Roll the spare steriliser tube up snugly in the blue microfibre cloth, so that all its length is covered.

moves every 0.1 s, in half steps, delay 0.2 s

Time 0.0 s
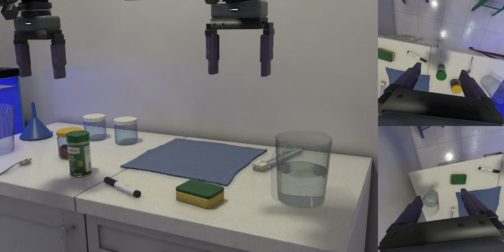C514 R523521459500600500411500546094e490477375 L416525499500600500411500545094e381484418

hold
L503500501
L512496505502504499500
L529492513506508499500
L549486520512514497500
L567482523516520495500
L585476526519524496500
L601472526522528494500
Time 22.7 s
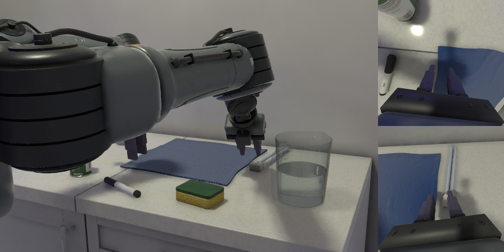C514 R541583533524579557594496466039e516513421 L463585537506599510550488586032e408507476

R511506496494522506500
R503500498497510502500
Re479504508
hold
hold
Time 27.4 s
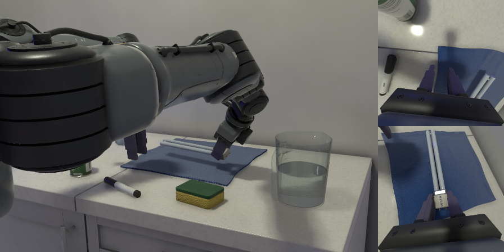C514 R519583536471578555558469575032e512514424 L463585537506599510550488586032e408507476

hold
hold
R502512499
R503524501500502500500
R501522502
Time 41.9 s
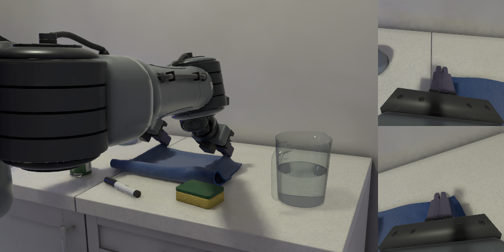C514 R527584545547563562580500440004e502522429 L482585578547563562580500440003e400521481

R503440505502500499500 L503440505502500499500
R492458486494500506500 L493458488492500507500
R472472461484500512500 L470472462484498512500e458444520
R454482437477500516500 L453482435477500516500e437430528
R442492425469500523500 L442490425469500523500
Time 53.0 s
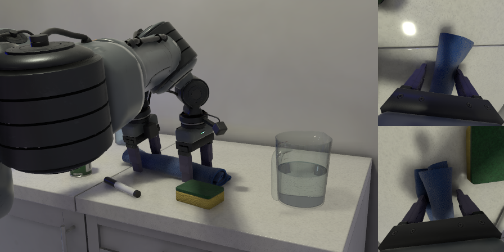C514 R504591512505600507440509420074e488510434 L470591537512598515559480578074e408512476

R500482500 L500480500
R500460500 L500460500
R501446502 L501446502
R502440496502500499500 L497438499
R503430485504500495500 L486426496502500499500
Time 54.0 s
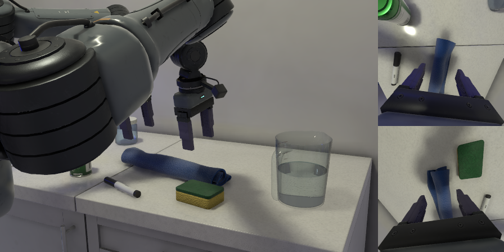C514 R505568508510599513441516421074e505487423 L465568537512598517559479578074e395492481

hold
R500502500499500498500 L501500502
hold
hold
hold
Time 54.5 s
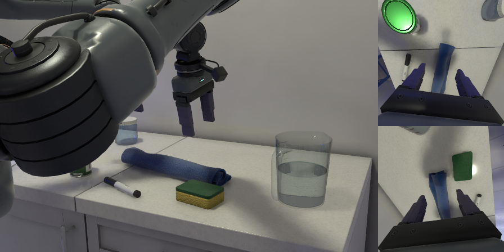C514 R505557501512598517441521422074e509479417 L459557535512598516559480578074e389485481

hold
hold
hold
hold
hold
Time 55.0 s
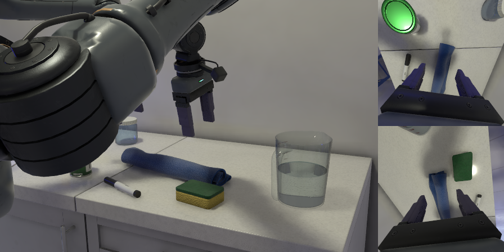C514 R505557501513598517441521422074e509479417 L459558535512598516559480578074e389485481

hold
hold
hold
hold
hold
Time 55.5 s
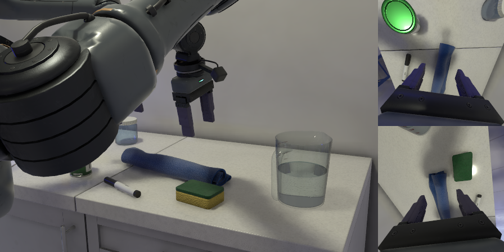C514 R505557501513598517441521422074e509479417 L459558535512598516559480578074e389485481

done
